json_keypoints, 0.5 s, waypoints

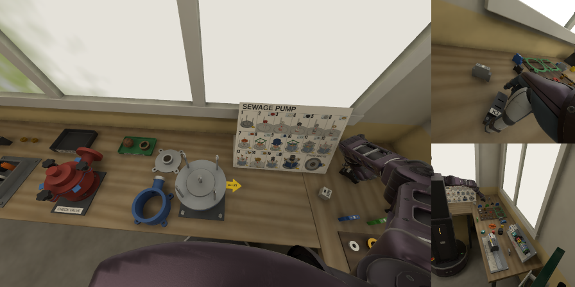R 442 -572 47, 25 -23 -94, -69 -72 0, 52, tips 13 -4 105, 13 83 106, 5 37 62, -8 34 55, -18 33 50. Base. Camera 122 3 665, 56 5 -83, 8 -100 0
{"arm": {"points": [411.9, -543.6, 159.4, 466.6, -545.6, 46.7, 416.8, -597.4, 46.4], "thumb": [12.6, -4.4, 104.6], "index": [12.7, 83.5, 105.6], "middle": [5.3, 36.5, 62.3], "ring": [-8.0, 33.5, 55.4], "little": [-17.5, 32.6, 49.8]}, "base": [0.0, 0.0, 0.000]}

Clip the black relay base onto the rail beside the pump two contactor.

{"arm": {"points": [409.0, -544.7, 143.4, 463.7, -546.8, 30.8, 413.9, -598.6, 30.5], "thumb": [12.6, -5.2, 104.6], "index": [12.8, 83.7, 105.7], "middle": [5.3, 36.6, 61.7], "ring": [-8.1, 33.6, 54.9], "little": [-17.3, 32.5, 49.7]}, "base": [-0.2, -0.1, 0.000]}
